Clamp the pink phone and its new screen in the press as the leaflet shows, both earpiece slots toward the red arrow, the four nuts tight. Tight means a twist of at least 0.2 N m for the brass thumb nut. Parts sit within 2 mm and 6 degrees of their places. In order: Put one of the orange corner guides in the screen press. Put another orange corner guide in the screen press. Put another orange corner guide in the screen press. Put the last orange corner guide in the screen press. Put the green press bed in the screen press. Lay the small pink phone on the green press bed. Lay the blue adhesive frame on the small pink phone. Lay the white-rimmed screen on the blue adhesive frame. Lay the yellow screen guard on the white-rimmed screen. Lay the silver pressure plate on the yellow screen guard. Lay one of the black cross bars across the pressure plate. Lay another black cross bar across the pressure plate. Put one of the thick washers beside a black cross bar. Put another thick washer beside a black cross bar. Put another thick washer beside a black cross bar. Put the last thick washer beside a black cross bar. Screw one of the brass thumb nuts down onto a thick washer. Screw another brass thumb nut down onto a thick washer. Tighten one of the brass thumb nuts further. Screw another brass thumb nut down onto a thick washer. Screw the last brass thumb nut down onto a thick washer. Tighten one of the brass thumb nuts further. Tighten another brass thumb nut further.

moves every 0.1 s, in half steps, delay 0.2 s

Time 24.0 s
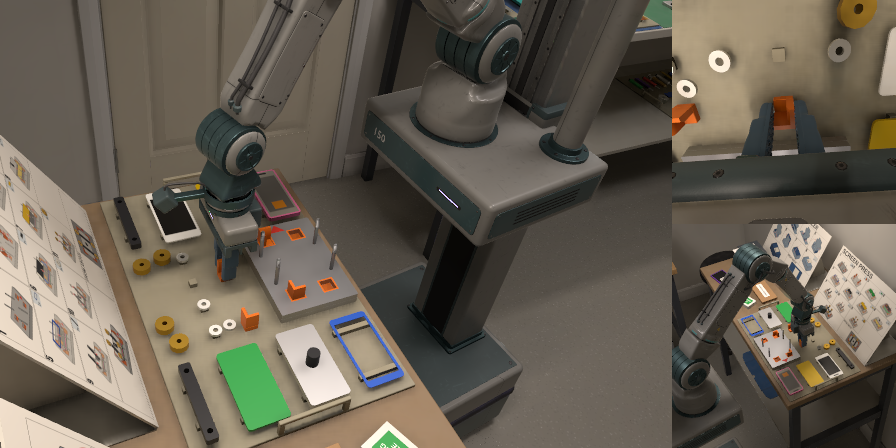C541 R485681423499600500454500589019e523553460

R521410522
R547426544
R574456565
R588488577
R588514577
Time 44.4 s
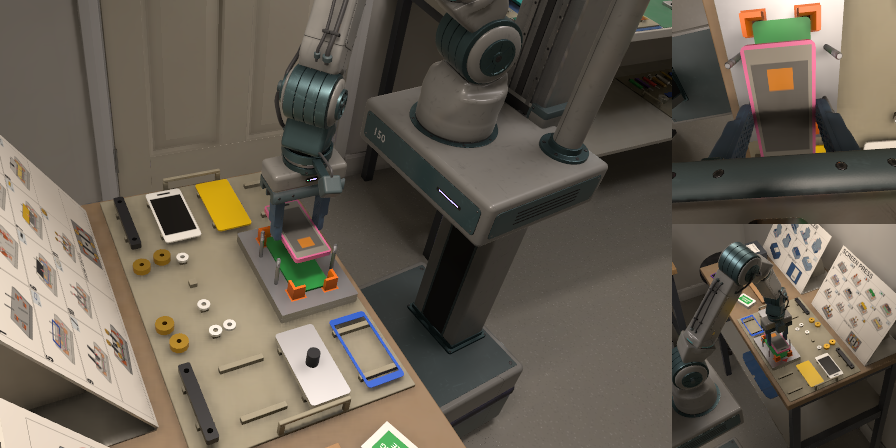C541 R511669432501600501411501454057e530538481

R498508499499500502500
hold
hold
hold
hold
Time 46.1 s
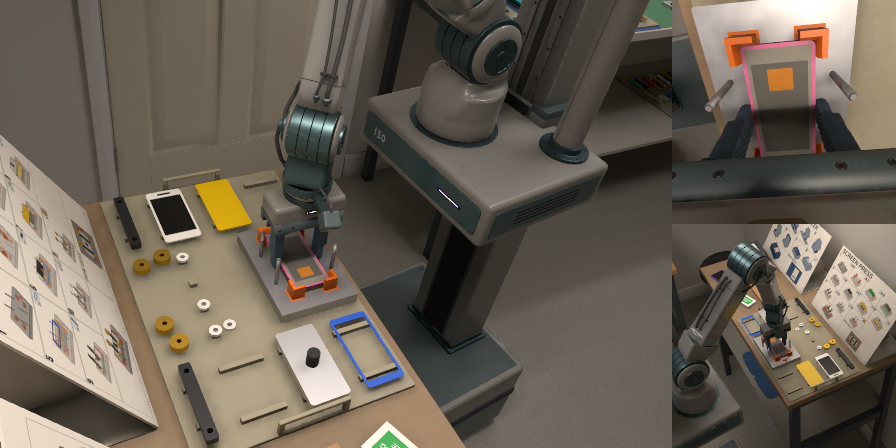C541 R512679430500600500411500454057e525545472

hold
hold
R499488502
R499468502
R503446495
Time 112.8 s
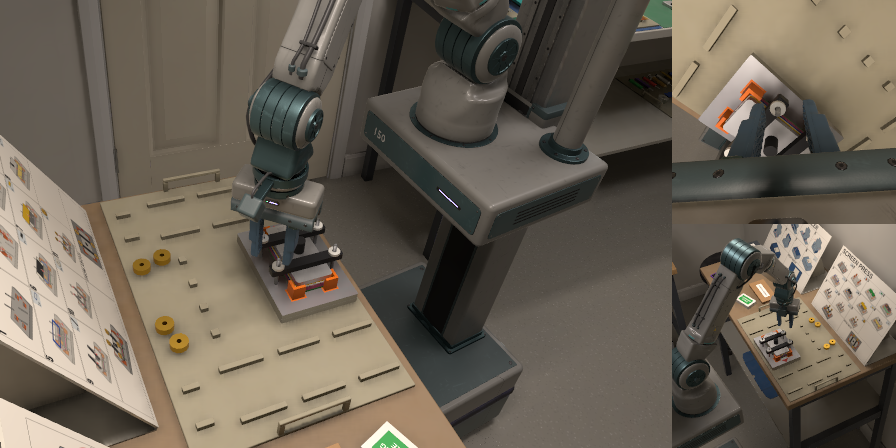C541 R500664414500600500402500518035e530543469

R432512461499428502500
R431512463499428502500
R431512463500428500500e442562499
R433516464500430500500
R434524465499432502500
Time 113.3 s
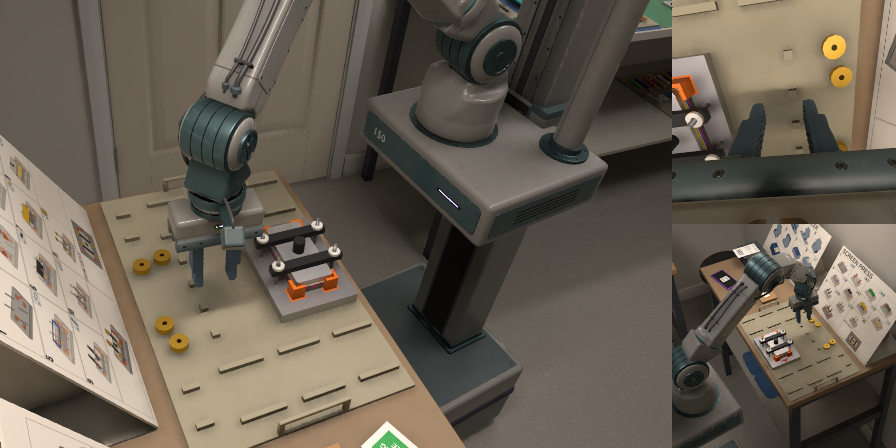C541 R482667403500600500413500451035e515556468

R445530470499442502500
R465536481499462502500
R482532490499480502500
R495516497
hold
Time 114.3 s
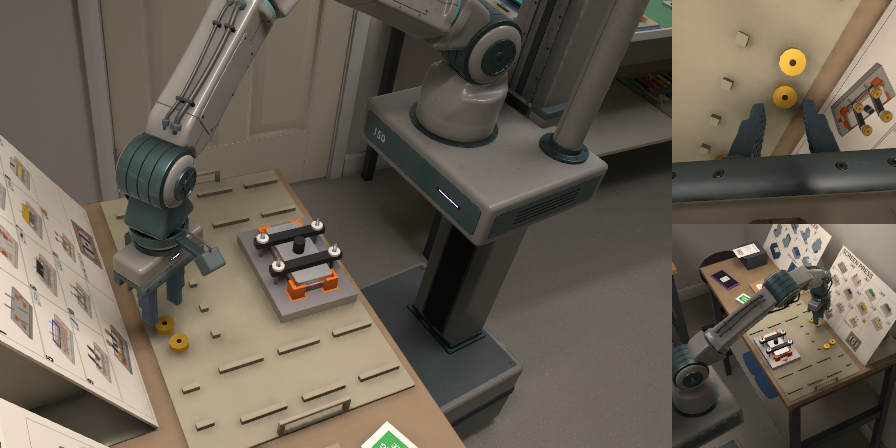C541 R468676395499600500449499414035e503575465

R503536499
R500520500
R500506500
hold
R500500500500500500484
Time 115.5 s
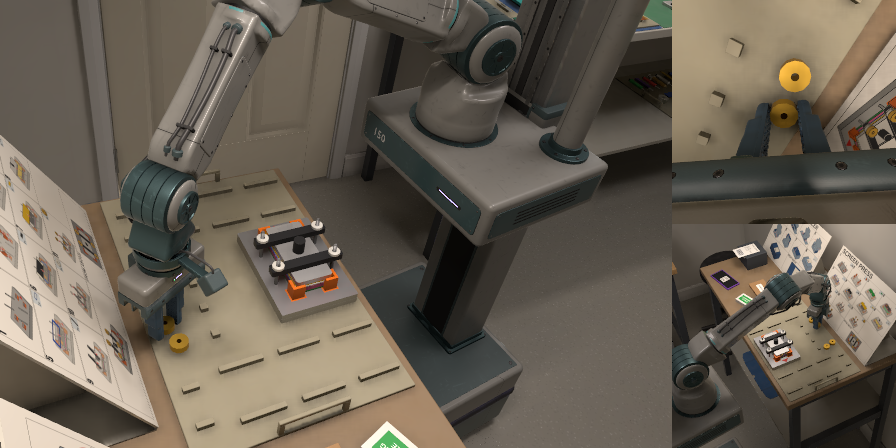C541 R469684395500600500450500413025e501579462

R519446522500476500500
R535448541500458500500
R544454557500444500500
R549462563501436498500
R553466565501432498500
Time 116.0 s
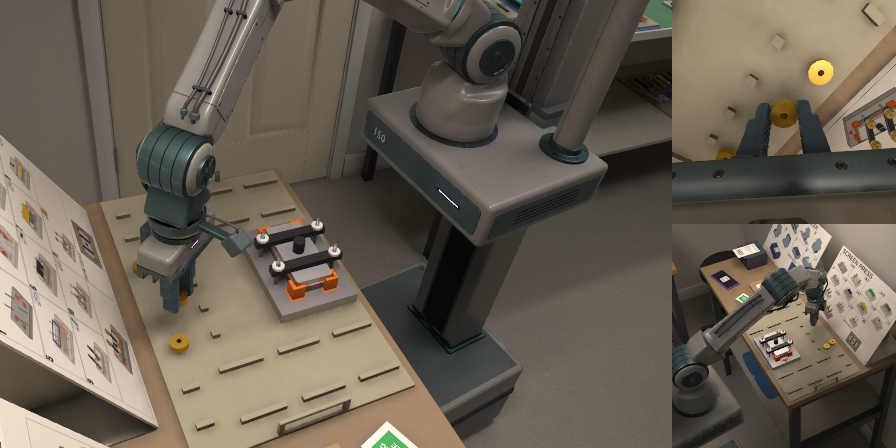C541 R474673401499600499470499404025e503570469

R553468565500432500500
R554468566500432500500e513456569
R554470566500434500500
R551476564500434500500
R547486559500438500500
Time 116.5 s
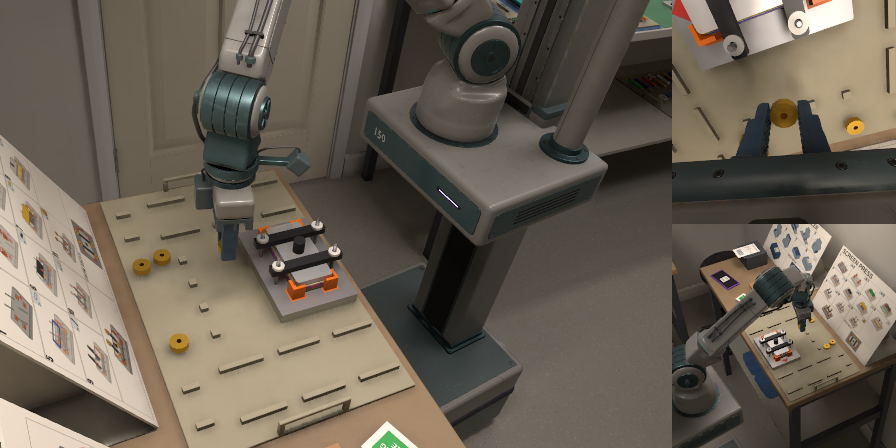C541 R488665419500600499532500405025e507556486

R536502544501454498500
R522516525501474498500
R510516510500488500500
hold
R502500501500500500500
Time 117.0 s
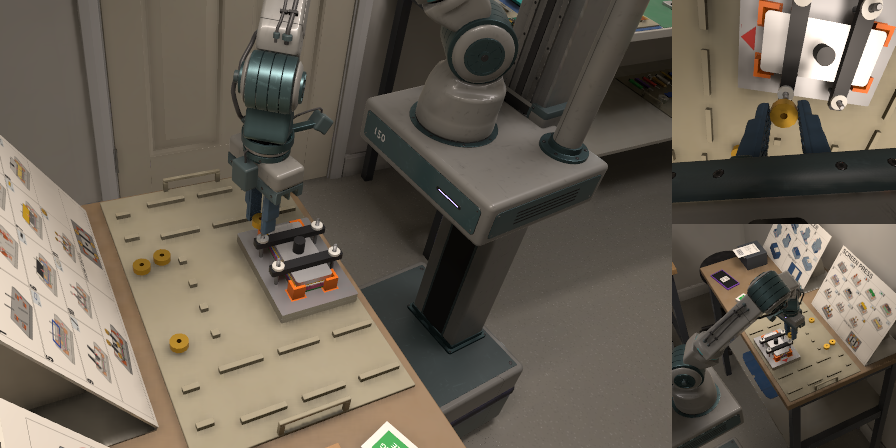C541 R498665431500600500568499427025e510550498

hold
hold
R502504501503500499500
R504510501
R503512499503500499500
R502512501
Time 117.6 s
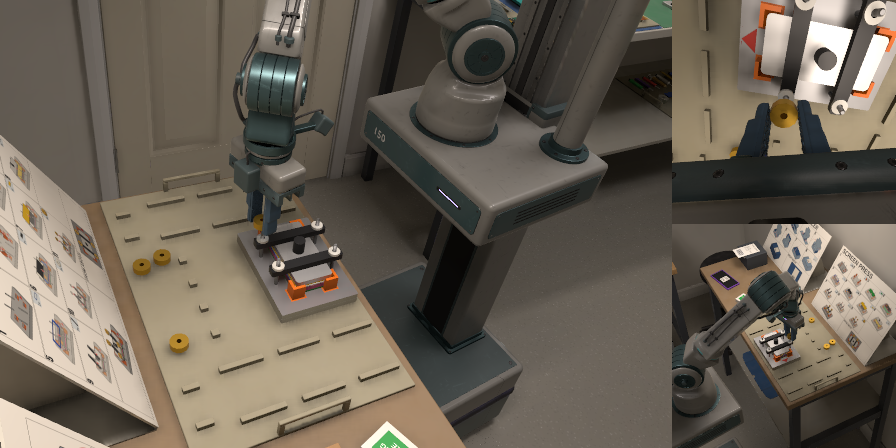C541 R498665431500600500569500427025e509550498

R499512502
R499512502500500500490
R499510502
R499508502
hold
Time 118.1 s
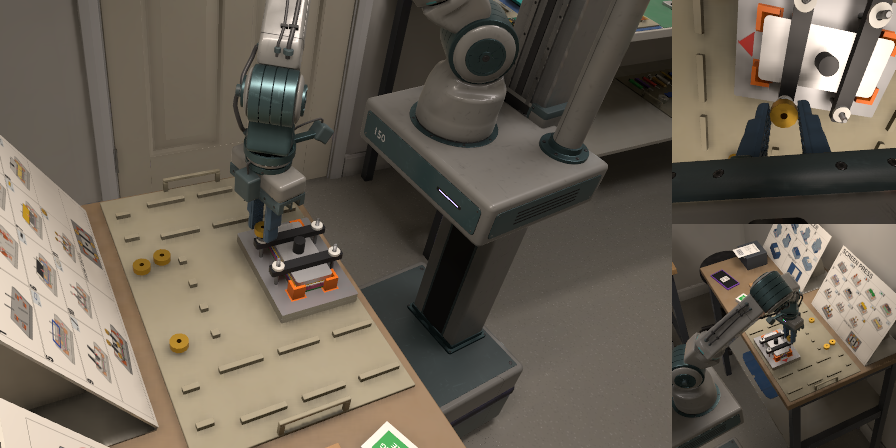C541 R498668431501600501569500427025e508552496

hold
hold
hold
R499504502502546501500
R501504503502592501500
R501504503502612501500
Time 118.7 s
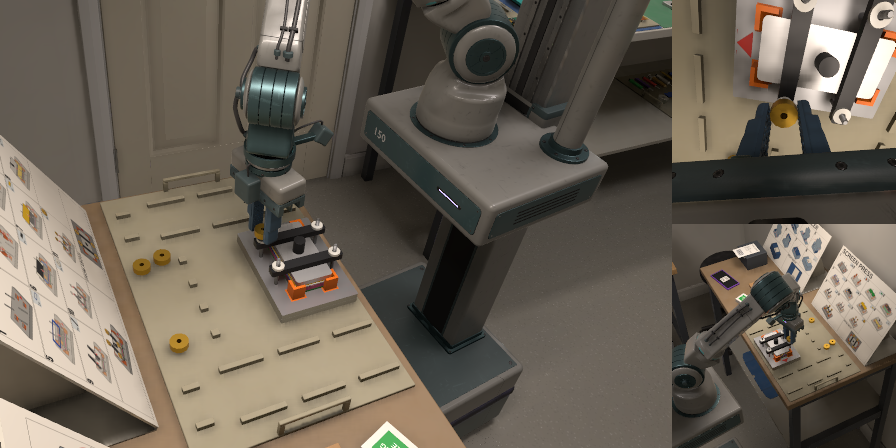C541 R499669431501600501566500425025e508552496

R501504503503614499500
R501504503503614499500
R501506503503612499500
R501506503503614499500
R502506501503614499500
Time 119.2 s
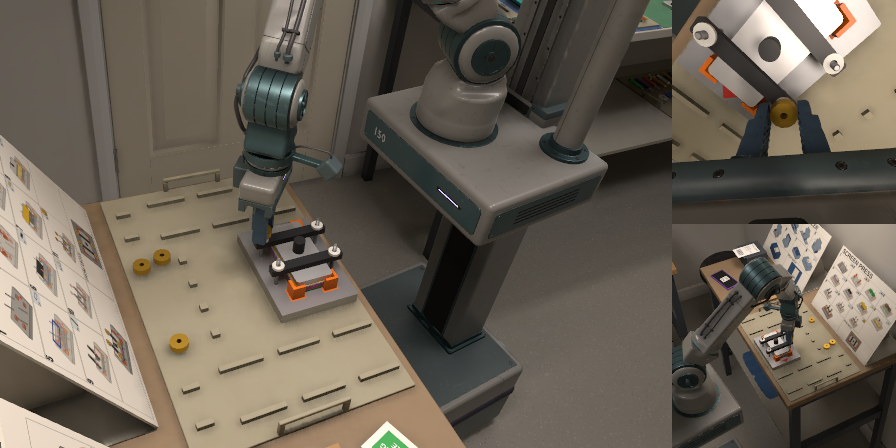C541 R498669431501600501470501405025e515546488

R502506501503614499500
R503506502503614499500
R503506502503614499500
R503506502503614499500
R503506502503614499500
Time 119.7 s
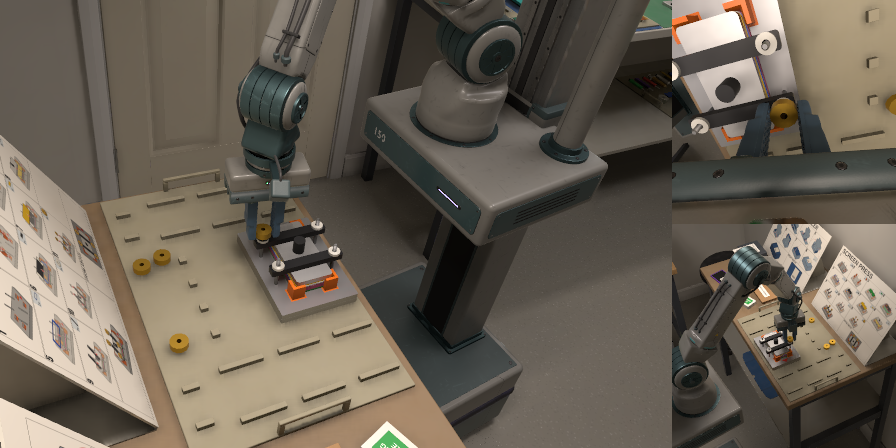C541 R498669431501600501402501478025e524542480

R503506502503612499500
R503508502503612499500
R503508502503614499500
R503508502503614499500
R503508502503614499500
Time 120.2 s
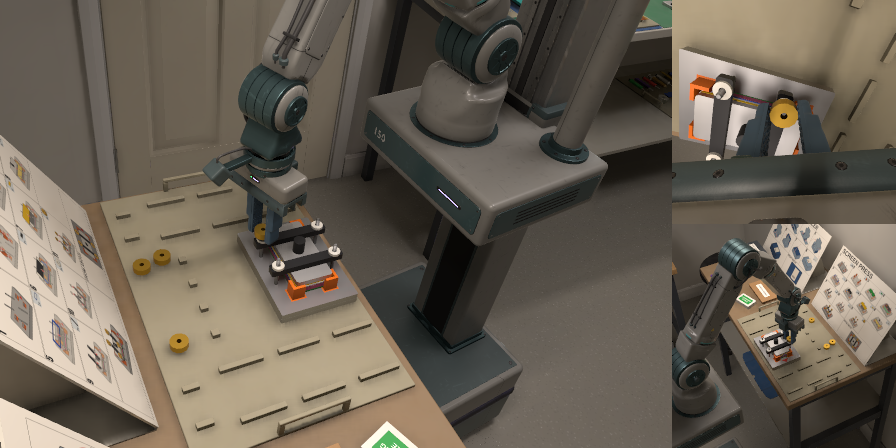C541 R498669431501600501432500573025e531541472

R503508502503614499500
R505508503504614501500
R505508503504614501500e522506471
R505508503503614499500
R505508503503614499500
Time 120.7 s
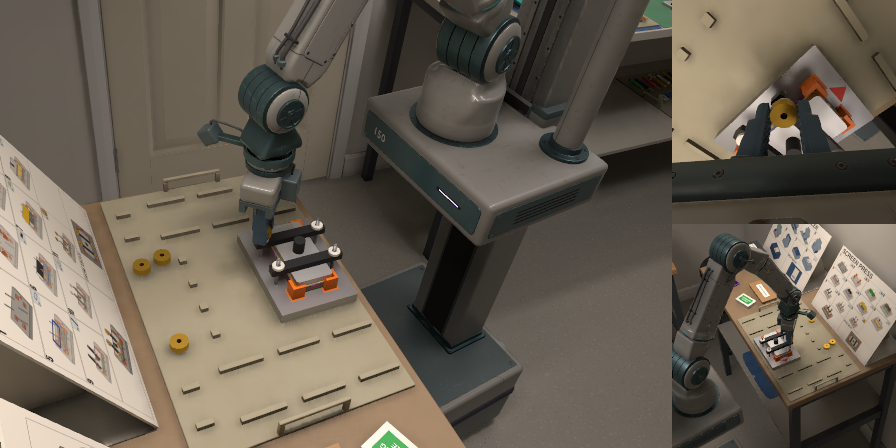C541 R498668431500600501530499595025e538541464

R505508503503614499500
R505508503503614499500
R505508503504614501500
R505508503504614501500
R507508505502612501500
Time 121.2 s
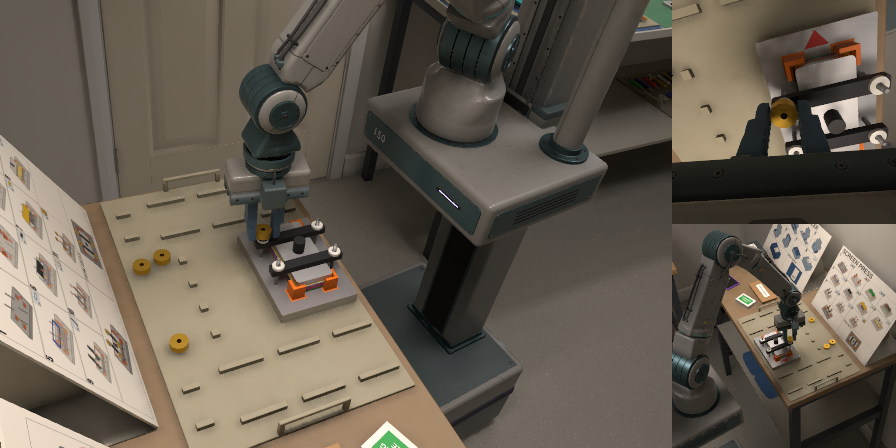C541 R498668431501600500598499522025e545542457

R507508505502612501500
R507508505503606499500
R507508505503568499500
R507508505503526499500
hold
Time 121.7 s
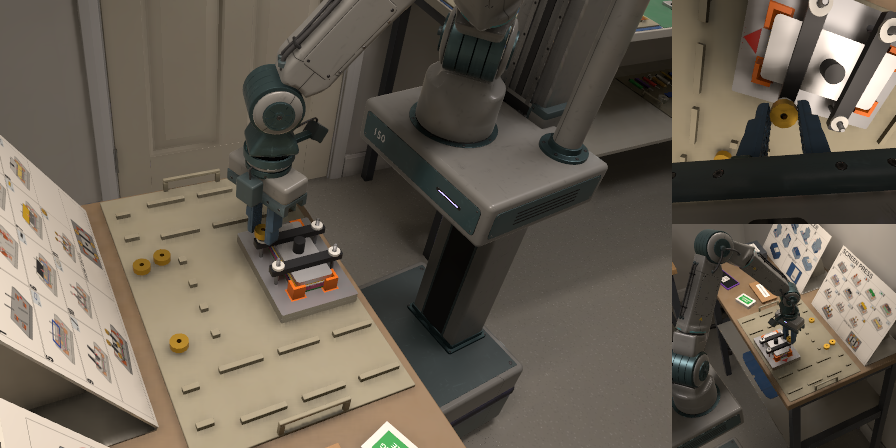C541 R498668431500600500572500431025e552545449

hold
R505506503502488497510
R503504502502472497507
R502502501501438498500
R500500500498408499500
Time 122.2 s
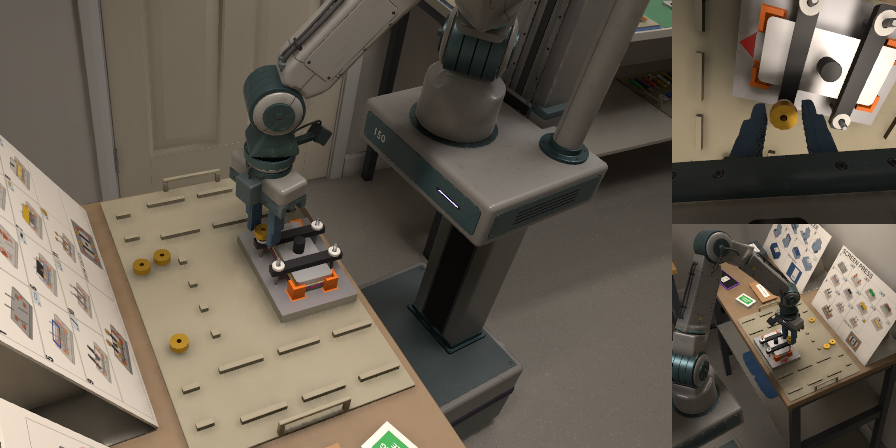C541 R498669431501600501573500432033e553545448

R499500502497394498500
R497498501499390497500
R498498499499390497500
R501498498498390499500
R500500500498390499500
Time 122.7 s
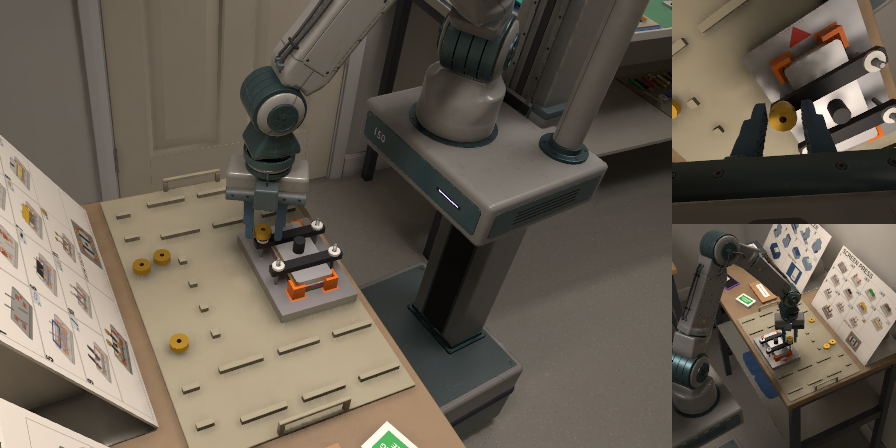C541 R498669431501600502599499514032e547543454

R499500502498390499500
R498500499499390497500
R500500500499390497500
R500500500498390499500
R500498500497392498500
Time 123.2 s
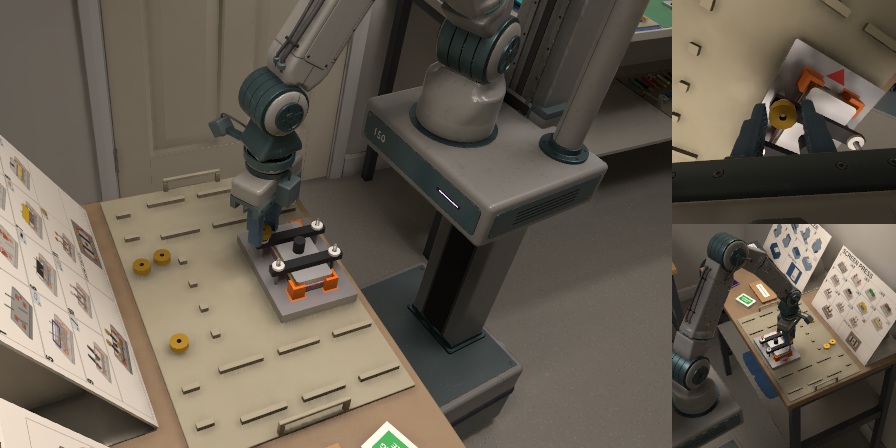C541 R498669431501600502539498592032e540541462

R499498502499392497500
R499500502499390497500
R500500500498390499500
R500500500498390499500
R500500500498390499500
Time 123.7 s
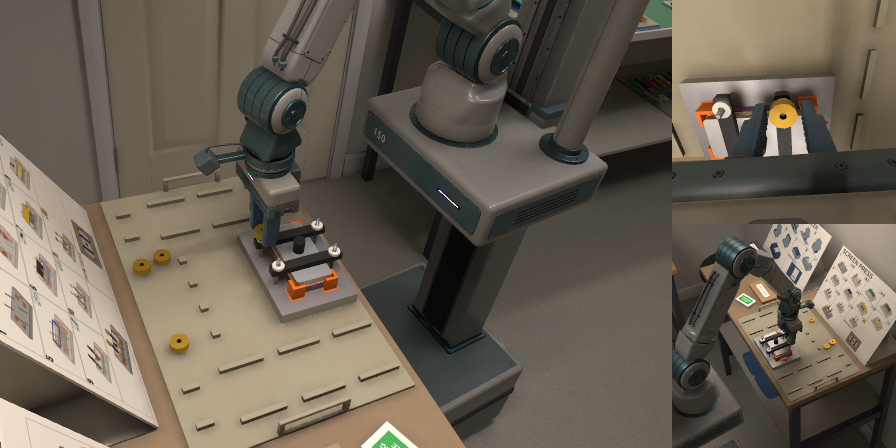C541 R498669431501600501441499581032e533541469

R498500499498390499500e467506533
R498500499498392499500
R499498502498392499500
R500500500500390500500
R500500500500390500500
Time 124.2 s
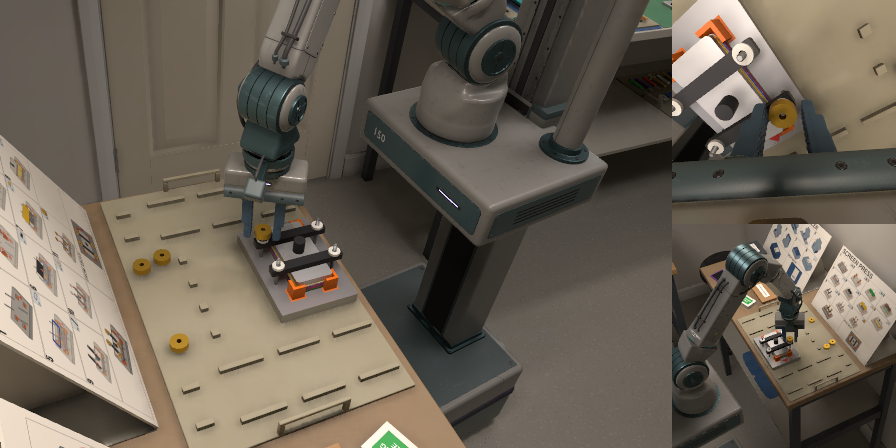C541 R498669431501600501400501492032e526542477

R500500500498390499500
R499498502498390499500
R499500502498392499500
R498500499500392500500
R498500499500390500500
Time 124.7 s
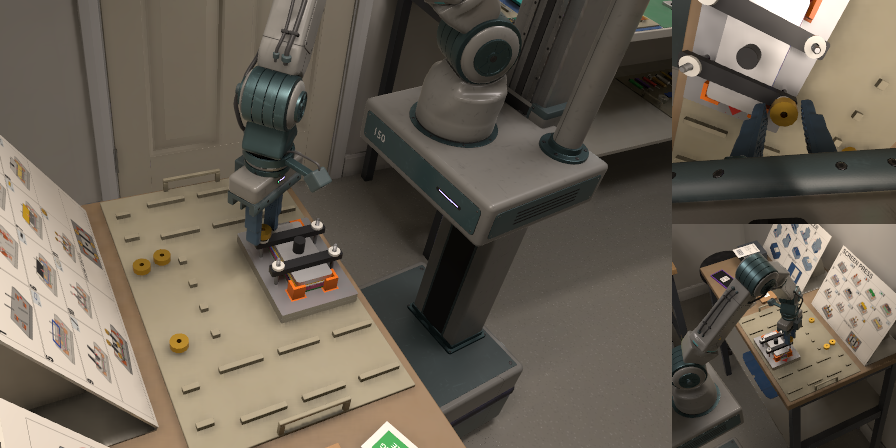C541 R498669431501600501456501410032e518545485

R500498500498390499500
R500500500498390499500
R499500502498390499500
R500500500500390500500
R500500500500398500500e469530532
